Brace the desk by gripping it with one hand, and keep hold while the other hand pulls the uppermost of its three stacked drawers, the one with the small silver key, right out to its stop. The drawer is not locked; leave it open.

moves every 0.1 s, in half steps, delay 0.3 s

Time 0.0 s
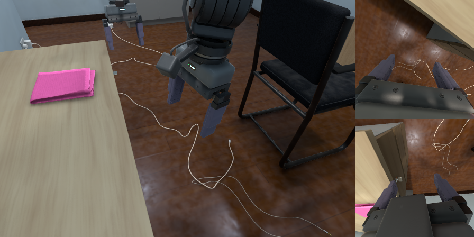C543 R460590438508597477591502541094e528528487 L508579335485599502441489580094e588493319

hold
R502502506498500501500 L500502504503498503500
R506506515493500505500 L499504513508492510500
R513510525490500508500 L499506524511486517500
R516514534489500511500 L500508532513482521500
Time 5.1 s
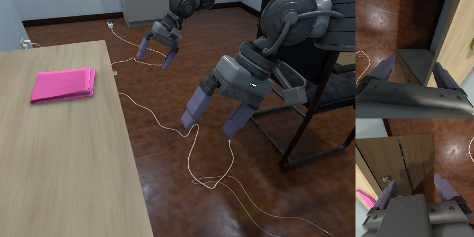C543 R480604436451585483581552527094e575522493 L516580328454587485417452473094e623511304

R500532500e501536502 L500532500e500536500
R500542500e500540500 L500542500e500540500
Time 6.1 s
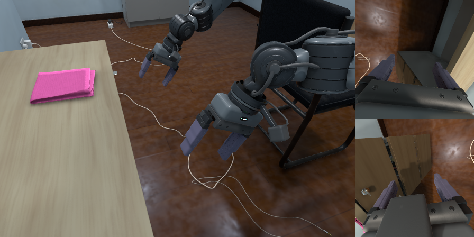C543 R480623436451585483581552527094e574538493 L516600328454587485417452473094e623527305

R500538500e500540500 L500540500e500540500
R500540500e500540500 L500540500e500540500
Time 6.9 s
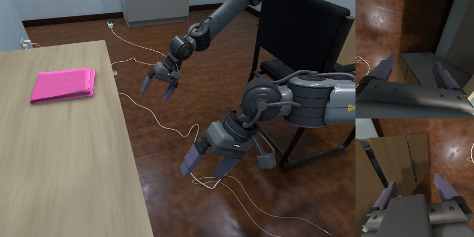C543 R480641436451585483581552527094e574557492 L516618328454587485417452473094e623545305

R500538500e501540502 L500536500e500540500
R500532500e502538504 L500530500e502538499
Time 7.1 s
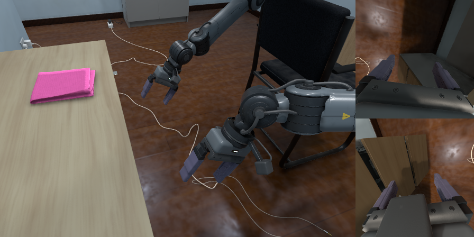C543 R480646436451585484581552527094e574561493 L516622328454587485417452473094e623550305

R500520500e503530503 L500522500e501530497
R500510500e503514501 Le499514498
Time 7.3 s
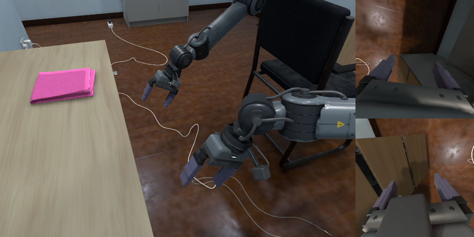C543 R480650436451585484581552527094e574566493 L516627328454587485417452473094e623554305

hold
hold
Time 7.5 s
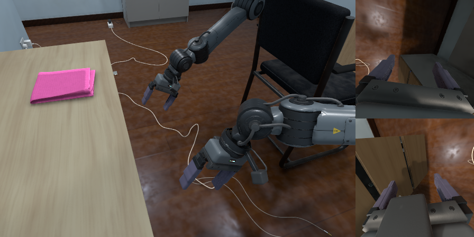C543 R480653436451585483581552527094e574570493 L516630328454587485417451473094e623559305

hold
L500502500
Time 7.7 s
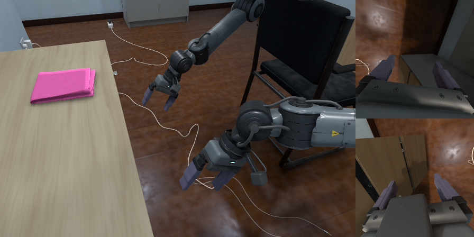C543 R480654436451585483581552527094e575572493 L516630328454587485417451473094e623561304

R500500500 L500502500500500500466
R495496498499500507500 L496496500499500507500
R488492496494500518500 L490488497494500518500
R482490494491500525500 L487480495491500525500
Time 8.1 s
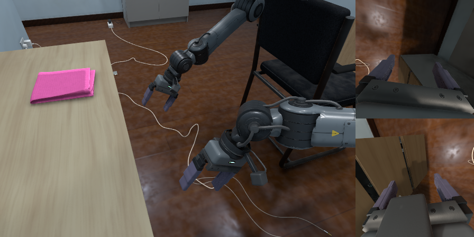C543 R480654436451585483581552527094e575572493 L516630328454587485417452473094e623561304

R479486491490500532500 L486472493490500532500
R477484490488500535500 L484468492488500535500
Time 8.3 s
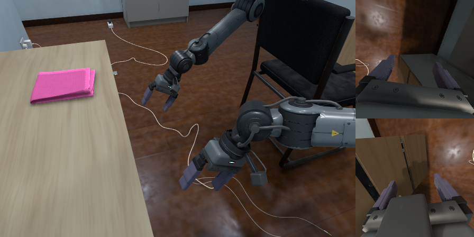C543 R479654435449584483580554526094e575572493 L516630328452586485418450473094e623560304

R477484490488500535500 L482466492487500536500
R475482491489500537500 L480466493487500536500
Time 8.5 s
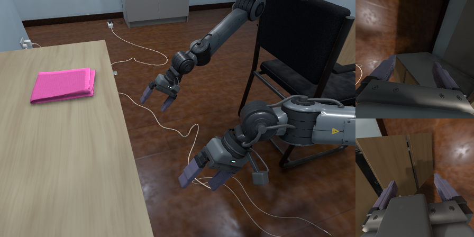C543 R477652435441578480574562525094e576571493 L514628327444581482423441475083e623559302

R474480494489500537500 L479464491488500535500
R475480493488500535500e490508491 L477462490489500537500
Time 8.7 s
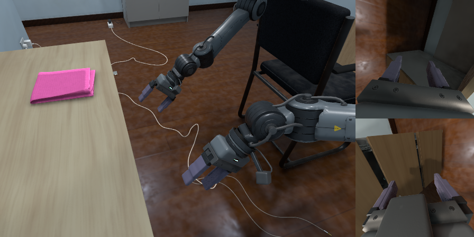C543 R475651434431569477565572521094e577571493 L512624326434572479432431477060e625558302

R477480490488500535500e488510487 L475460491489500537500
R479482491488500535500e487512479 L470458491488500535500
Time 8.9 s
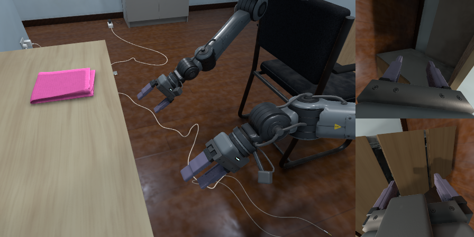C543 R472649433422558474555582518094e577571492 L510620326425561475442421481060e626559304

R479480491488500535500e485514474 L465456488488500535500
R479480491488500535500e482516471 L457454485488500535500
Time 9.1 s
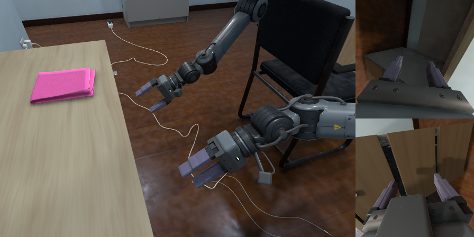C543 R469646432415545472543589514094e576572491 L508616324417549473454413485060e627559306

R477480492488502535500e476518467 L447450481488500535500
R478480494488502535500 L430452477491500532500
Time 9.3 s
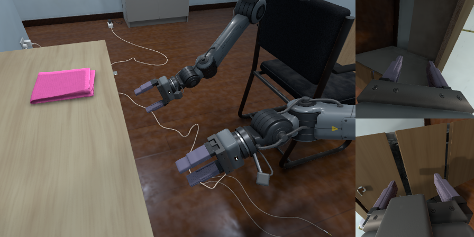C543 R467644431410532470530595510094e575573489 L505611323411536471466407489060e626561307

R480478493488500535500 L415454472492500527500
R480478493489500537500 L412464471494500518500
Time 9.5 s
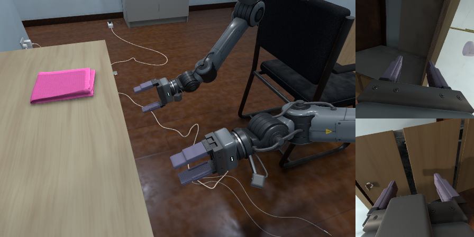C543 R465642430407518469517598506094e573575485 L500606322407522470479403493060e624563308

R480480493489500537500 L417478471497500510460
R482480492488500535500 L432490476499500503460
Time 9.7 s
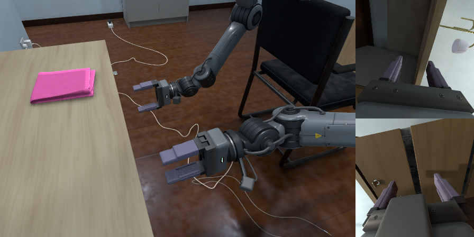C543 R462640429405504469504600501094e570577481 L493601319405509469491400497060e620566309

R484480493488500535500 L450496484500500500460
R489484494491500530500 L473500492
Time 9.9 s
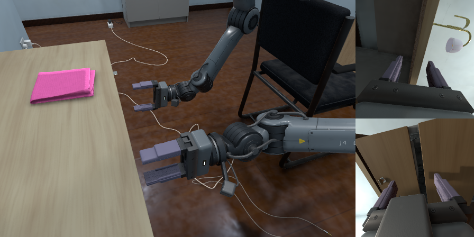C543 R460637429405489469490599497094e566579476 L483596316405501469499400500060e613569310

R493488494494500522500 L492502497500500500460
R497492499496500512500 L502502499500500500460
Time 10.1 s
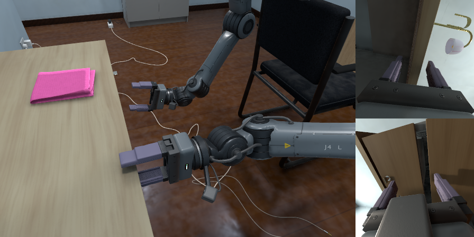C543 R458635428408475470476597492094e561581470 L475595313405500469500400500060e607571310

L503500501500500500471
hold
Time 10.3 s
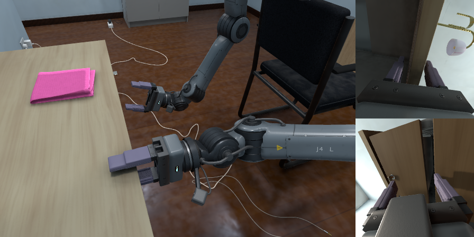C543 R457633427412463471465593489094e554582464 L471595312405500469500400500043e604572310

R500500500
hold
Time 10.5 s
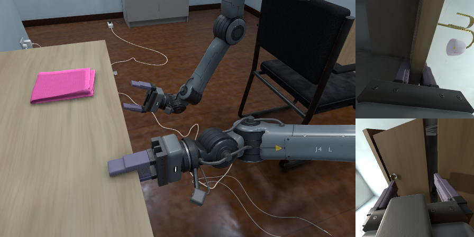C543 R456632427414458472460591487094e551582461 L471594312405499469501400500026e604572310

R485492495498500501500
R468480490
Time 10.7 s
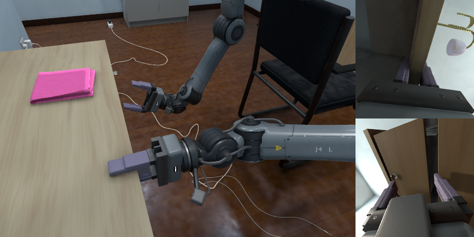C543 R456632427414458472460591487094e551582461 L471594312405499469501400500027e604572310

R457476485
R461480488
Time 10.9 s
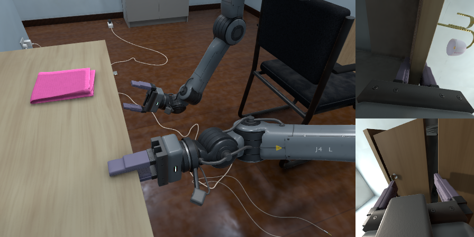C543 R456632427414458472460591487094e551582461 L471594312405499469501400500027e604572310

R468484490
R472486490
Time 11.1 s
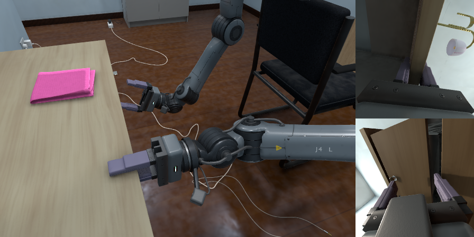C543 R451629425414457472460590486094e550582461 L471594312405499469501400500027e604572310

R477488492
R486492497
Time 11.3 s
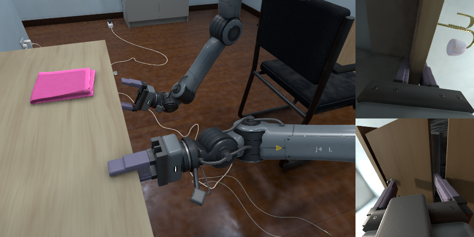C543 R447627424414457472460590486094e548582461 L471594312405500469500400500027e604572310

R494494500
R501492502
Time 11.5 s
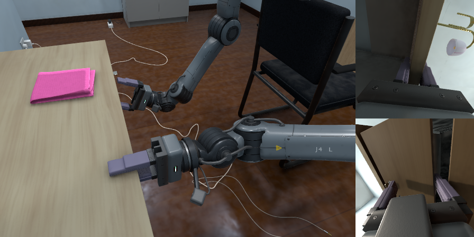C543 R444626423414458472460591487094e546582461 L471594312405500469500400500027e604572310

R512492504
R525492507
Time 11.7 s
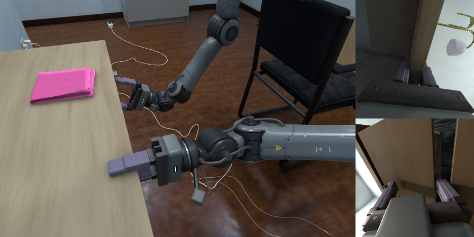C543 R443625422414458472460591487094e546582461 L471594312405500469500400500027e604572310

R545492514
R562492520
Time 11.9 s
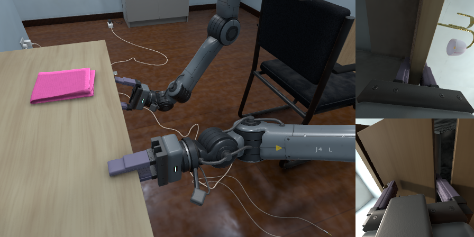C543 R443625422413458472461591487094e546583461 L471594312405500469500400500027e604572310

R580492526
R595492530
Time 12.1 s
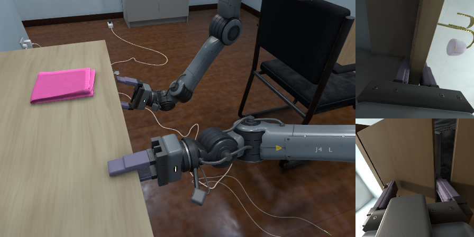C543 R445625423413459472461591487094e548583462 L471594312405500469500400500026e604572310

R605492535
R610492537
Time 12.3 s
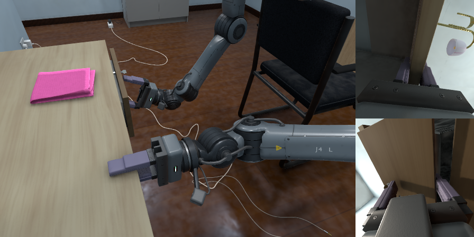C543 R452625425413459472461591487094e553582464 L471594312405500469500400500026e604572310

R610492537
R612492536
